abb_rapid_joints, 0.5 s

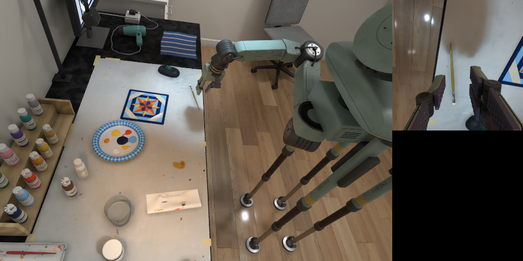R joints 107 107 -81 119 -82 80 -87, 566 -324 124, 20 -15 -97, 96 22 16, 33. Torso joints 576. Camera 727 544 907, -12 -62 -78, -99 2 14
MoveAbsJ [107.0,106.6,-80.9,119.2,-82.3,80.4,-87.5], vmax, fine, tool0;
g_MoveTo 33.2;
Set_torso [576.5];

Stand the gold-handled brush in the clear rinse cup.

MoveAbsJ [106.4,107.1,-81.9,117.2,-81.7,82.4,-91.7], vmax, fine, tool0;
